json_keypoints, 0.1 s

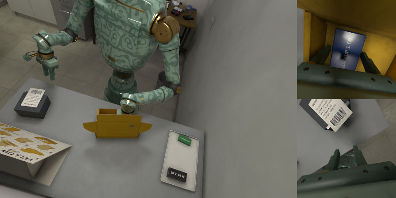R 438 -195 119, 25 6 -97, -3 -100 -7, 39. L 374 298 18, 14 11 -98, 61 -79 0, 85. Base. Camera 731 485 901, -55 -17 -82, -54 82 19
{"right": {"points": [408.3, -202.3, 235.0, 438.7, -165.6, 121.0, 436.9, -224.1, 116.8]}, "left": {"points": [357.4, 284.5, 136.2, 406.1, 255.8, 18.0, 342.1, 339.3, 18.1]}, "base": [0.0, 0.0, 0.000]}

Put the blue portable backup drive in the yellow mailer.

{"right": {"points": [408.3, -202.2, 235.0, 438.7, -165.4, 121.1, 436.9, -223.9, 116.8]}, "left": {"points": [357.0, 284.4, 136.4, 407.6, 253.3, 18.3, 340.1, 341.6, 18.4]}}
